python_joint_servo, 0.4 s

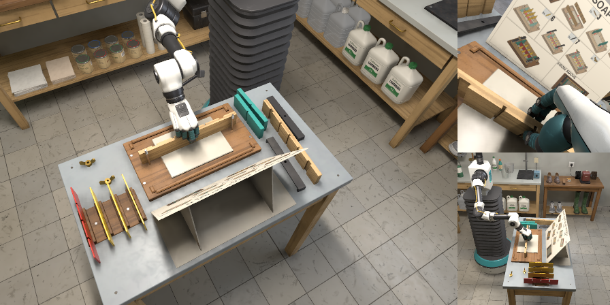R joints 9 55 85 57 -59 -5, 473 -547 70, 0 0 -100, 100 0 0, 10, tips 15 33 124, 24 57 126, 6 58 125, -10 40 64, -21 39 58. Torso joints 391. Base. Camera 1112 -791 970, -47 30 -83, 49 87 4
arm.servo_j([0.163, 0.953, 1.488, 0.991, -1.029, -0.083])
arm.gripper.move(0.010)
arm.move_thumb(0.015, 0.033, 0.124)
arm.move_index(0.024, 0.057, 0.126)
arm.move_middle(0.006, 0.058, 0.125)
arm.move_ring(-0.010, 0.040, 0.064)
arm.move_little(-0.021, 0.039, 0.058)
torso.move(0.391)
base.move(0.000, 0.000, 0.000)

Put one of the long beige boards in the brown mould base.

arm.servo_j([0.156, 1.049, 1.566, 1.049, -1.066, -0.009])
arm.gripper.move(0.000)
arm.move_thumb(0.017, 0.053, 0.117)
arm.move_index(0.022, 0.046, 0.122)
arm.move_middle(0.006, 0.051, 0.122)
arm.move_ring(-0.010, 0.040, 0.060)
arm.move_little(-0.020, 0.039, 0.055)
